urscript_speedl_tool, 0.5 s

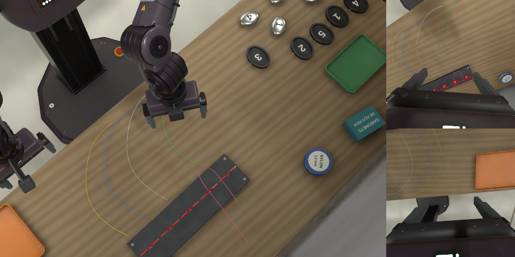R -361 983 225, 0 100 0, -73 0 -68, 110. L -32 1006 347, 8 99 -11, 98 -6 19, 110. Base. Camera 2038, 0 95 30, 100 0 0

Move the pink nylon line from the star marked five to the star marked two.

speedl(in_tool([0.000, 0.000, 0.000, 0.00, 0.00, 0.00]), a=5) # right
rq_move(0) # right
speedl(in_tool([-0.055, 0.000, 0.084, -0.29, -0.27, 1.49]), a=5) # left
rq_move(135) # left
set_base([0.000, 0.000, 0.000])
